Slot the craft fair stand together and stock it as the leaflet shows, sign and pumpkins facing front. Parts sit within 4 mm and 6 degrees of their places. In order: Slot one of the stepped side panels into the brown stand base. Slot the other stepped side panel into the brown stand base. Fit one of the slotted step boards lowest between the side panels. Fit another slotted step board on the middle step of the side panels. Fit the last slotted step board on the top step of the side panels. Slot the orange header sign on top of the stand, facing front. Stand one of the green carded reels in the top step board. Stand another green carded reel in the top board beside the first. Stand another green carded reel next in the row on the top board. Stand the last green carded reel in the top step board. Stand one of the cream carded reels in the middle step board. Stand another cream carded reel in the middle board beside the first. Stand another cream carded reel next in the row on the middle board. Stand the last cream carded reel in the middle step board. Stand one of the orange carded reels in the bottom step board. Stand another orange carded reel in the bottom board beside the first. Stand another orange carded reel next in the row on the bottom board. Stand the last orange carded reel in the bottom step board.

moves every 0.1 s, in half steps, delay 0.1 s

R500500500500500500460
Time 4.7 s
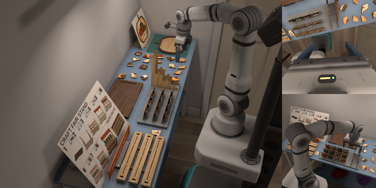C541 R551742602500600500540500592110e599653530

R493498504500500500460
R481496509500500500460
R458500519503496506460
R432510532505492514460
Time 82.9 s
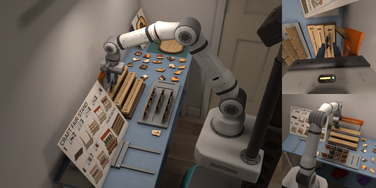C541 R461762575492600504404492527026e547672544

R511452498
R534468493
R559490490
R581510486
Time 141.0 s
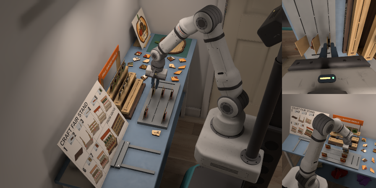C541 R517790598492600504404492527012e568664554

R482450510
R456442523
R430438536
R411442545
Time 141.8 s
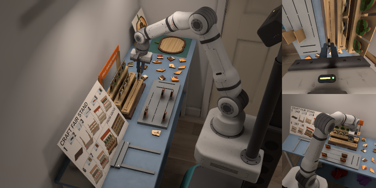C541 R492770611493600503404492528012e559670559

R455500522
R478508512
R491510505
hold
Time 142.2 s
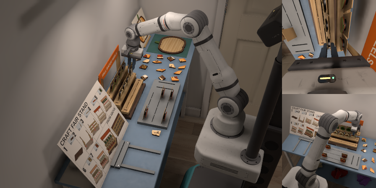C541 R484770615493600503404492528012e555673562

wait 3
R500500500
hold
hold
R500504500
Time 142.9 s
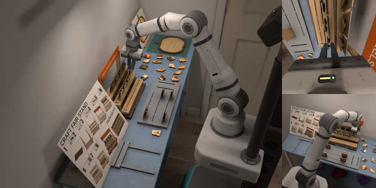C541 R484770615493600504404492528012e555674562

R501508501
R501508501
R500504500
R501504499
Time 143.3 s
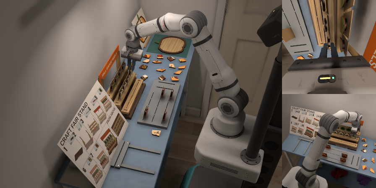C541 R484772615493600504404492528012e554674562

R501504499
R500504500
R500504500
R500504500
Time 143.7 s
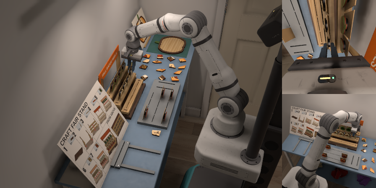C541 R484773615493600504404492528012e554674562

R500506500
R500508500
R500508500
R500506500
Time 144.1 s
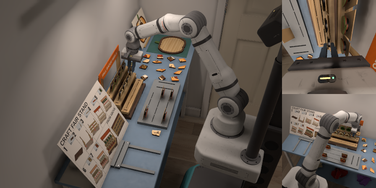C541 R484774615493600504404492528012e554675563

R500506500
hold
hold
R500502500500500500514
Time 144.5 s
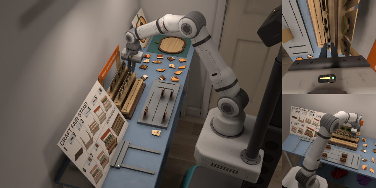C541 R484775615492600504404492528012e553675563

hold
hold
hold
R501496499
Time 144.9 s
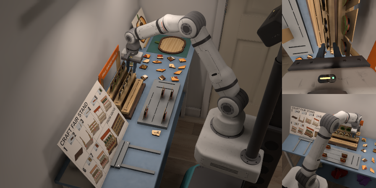C541 R484775615492600504404492528026e553675563

R501484499
R504468499
R506456497
R510452491
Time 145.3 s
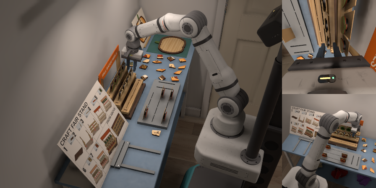C541 R485770615492600504404492528026e555673561

R523464469
R538482444
R552500421
R559512410
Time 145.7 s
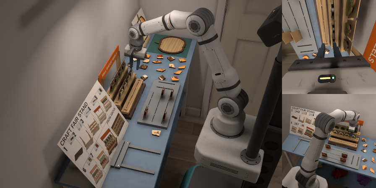C541 R492766605492600504404491528026e563666554

R560520406
R563524406
R563526406
R562528407
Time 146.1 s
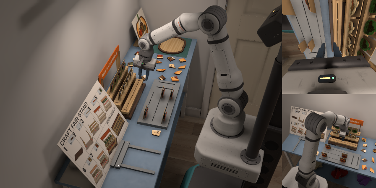C541 R504771585492600504404491528026e573659543

R560530408
R560532408
R562532407
R560532408
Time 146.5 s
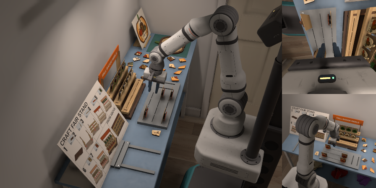C541 R517777566492600504404491528026e582656535

R556532415
R549532423
R539528441
R526522460
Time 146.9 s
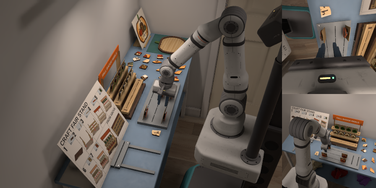C541 R527784551492600504404491528026e587654530

R513516478
R505512490
hold
R500502500
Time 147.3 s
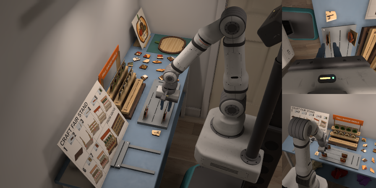C541 R529787548492600504404492528026e586654530

R500500500
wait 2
R500514500
R499528501
R496534501
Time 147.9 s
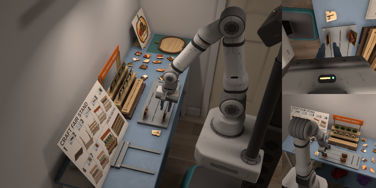C541 R529788548492600504404492528026e585655530

R497530500
R500518500
hold
hold
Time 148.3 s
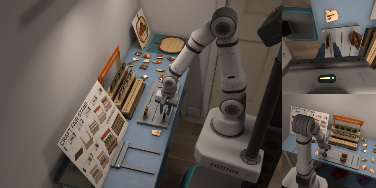C541 R528794548493600504404492528026e578656532

R500500500500500500474
hold
hold
R500498500
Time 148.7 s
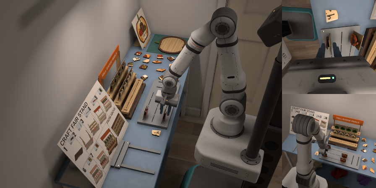C541 R528794548493600504404492528018e578656532

hold
hold
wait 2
R500494500
R500486500
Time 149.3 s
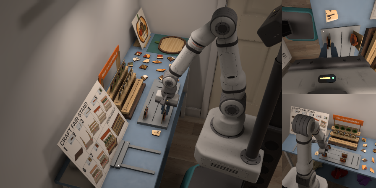C541 R528794548493600504404492528012e578656532

R500480500
R500476500
R500464500
R494448503
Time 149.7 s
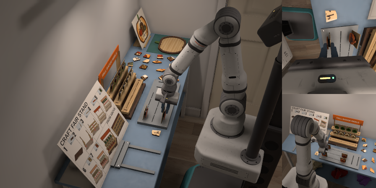C541 R528789548493600504404492528012e584655530

R474432513
R449426524
R426436534
R413454541
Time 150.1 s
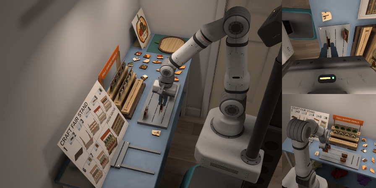C541 R521775551492600504404492528012e589654529

R401472546
R398482545
R398496545
R401508546
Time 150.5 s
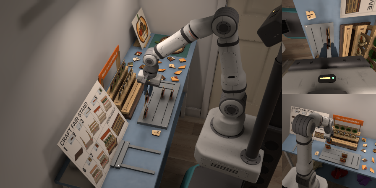C541 R501769560493600503404492528012e574658535

R411528542
R427540533
R454544520
R477538510
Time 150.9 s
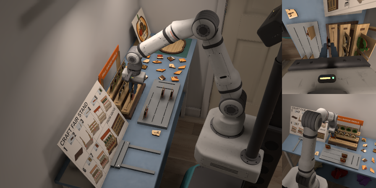C541 R484775568493600503404492528012e558665541

R496528504
R500516500
R500508500
R500502500
